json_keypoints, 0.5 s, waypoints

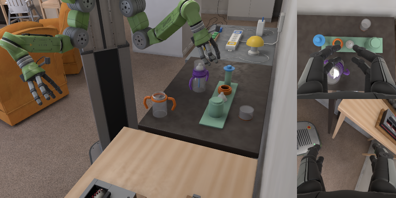R 326 -302 989, 45 37 -82, 89 -26 37, 126, tips 18 -74 147, 18 74 147, -18 74 147, -18 -74 147. L 364 423 1020, 32 35 -88, 73 -68 -1, 29, tips 18 23 147, 18 -22 147, -18 -22 146, -18 22 146. Base. Camera 1322 -171 1516, -81 23 -53, 31 95 -7
{"right": {"points": [272.3, -345.4, 1086.7, 260.7, -282.8, 961.5, 391.0, -320.5, 1015.8], "thumb": [18.4, -73.8, 146.7], "index": [18.4, 73.6, 146.7], "middle": [-18.4, 73.6, 146.7], "ring": [-18.4, -73.6, 146.7]}, "left": {"points": [326.1, 380.2, 1125.9, 382.0, 405.9, 1020.0, 346.5, 439.2, 1020.5], "thumb": [18.4, 22.5, 146.7], "index": [18.4, -22.2, 146.5], "middle": [-18.4, -21.8, 146.5], "ring": [-18.4, 22.1, 146.5]}, "base": [0.0, 0.0, 0.000]}

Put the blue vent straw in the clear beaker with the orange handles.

{"right": {"points": [272.4, -345.0, 1086.8, 260.9, -282.4, 961.6, 391.1, -320.1, 1015.9]}, "left": {"points": [294.0, 490.5, 1101.5, 343.6, 539.4, 1000.7, 299.0, 560.0, 1000.7], "thumb": [18.4, 23.1, 146.3], "index": [18.4, -22.8, 146.7], "middle": [-18.4, -22.5, 146.6], "ring": [-18.4, 22.8, 146.6]}, "base": [0.0, -0.1, 0.000]}
